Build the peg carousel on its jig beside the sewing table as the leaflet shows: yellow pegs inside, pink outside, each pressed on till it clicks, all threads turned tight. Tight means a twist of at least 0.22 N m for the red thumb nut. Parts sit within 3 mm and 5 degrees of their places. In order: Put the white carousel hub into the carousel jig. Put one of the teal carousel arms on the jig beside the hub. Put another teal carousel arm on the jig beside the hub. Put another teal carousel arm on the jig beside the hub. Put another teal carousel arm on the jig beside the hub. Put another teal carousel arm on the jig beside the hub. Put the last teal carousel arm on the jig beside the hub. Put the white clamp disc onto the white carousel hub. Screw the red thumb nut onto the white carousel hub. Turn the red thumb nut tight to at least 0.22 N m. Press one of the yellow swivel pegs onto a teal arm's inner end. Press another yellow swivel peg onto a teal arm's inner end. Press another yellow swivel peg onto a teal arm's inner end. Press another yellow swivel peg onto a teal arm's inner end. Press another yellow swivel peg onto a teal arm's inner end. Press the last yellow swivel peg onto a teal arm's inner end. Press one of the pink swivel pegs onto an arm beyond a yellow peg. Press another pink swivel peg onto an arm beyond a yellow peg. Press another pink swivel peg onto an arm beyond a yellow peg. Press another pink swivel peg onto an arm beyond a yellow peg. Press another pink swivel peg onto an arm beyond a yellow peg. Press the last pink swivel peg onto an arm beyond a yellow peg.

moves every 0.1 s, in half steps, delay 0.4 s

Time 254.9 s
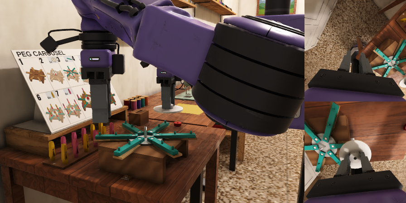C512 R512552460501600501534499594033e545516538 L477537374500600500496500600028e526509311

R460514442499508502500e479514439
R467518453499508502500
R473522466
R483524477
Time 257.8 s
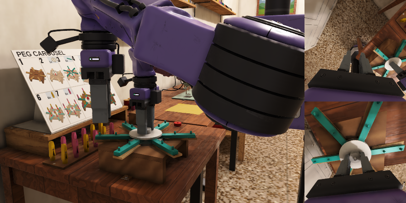C512 R495565437501600499544500590033e533524511 L477537374500600500496500600028e526509311

hold
R500496500
R500480500
R502464504
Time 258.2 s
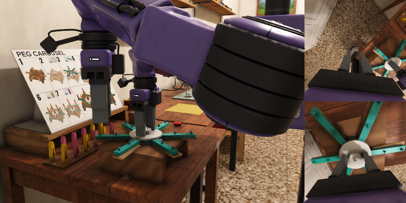C512 R495565437501600500544500590050e533524511 L477537374500600500496500600028e526509311

R506454521
R514456542e507474541
R523460571e520480568
R531466596500498500496e532482586
R536472614e545486600
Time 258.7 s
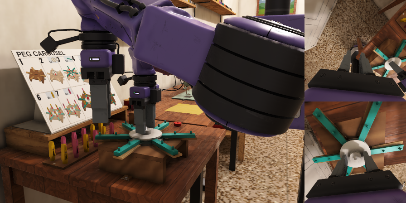C512 R495562437501600499544500590050e532522511 L477537374500600500496500600028e526509311

R543478622e559492606
R543486625e568496604
R543496627501498498500e578504599
R543510627e589512596
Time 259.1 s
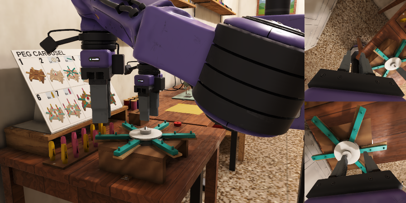C512 R498556445500600499544501590050e535518521 L477537374500600500496500600028e526509311

R542526626e598522588
R541540623501498498500e603534573
R541550620e611536567
R541556618e614540554
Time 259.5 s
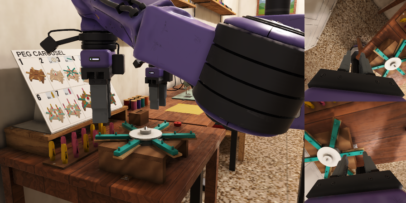C512 R505553467500600499543501590046e546517539 L477537374500600500496500600028e526509311

R540560616501498498500
R538562615
R538562615
R538558609503498500500e611508525
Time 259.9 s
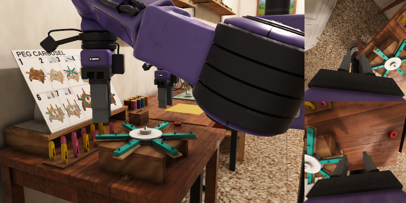C512 R512558488500600499542501591046e563522553 L477537374500600500496500600028e526509311

R534556601
R530552587
R525546575
R521542558e549476508
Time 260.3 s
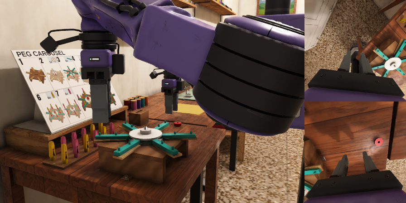C512 R519568508500600499541501591046e583527560 L477537374500600500496500600028e526509311

R514536542
R507524525
hold
hold
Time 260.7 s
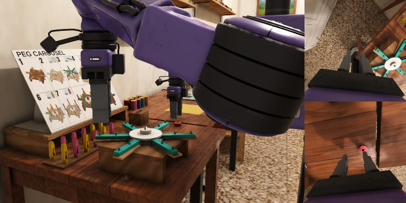C512 R524577523500600500540500592046e598526562 L477537374500600500496500600028e526509311

hold
hold
R501514498
R501526498500498500500
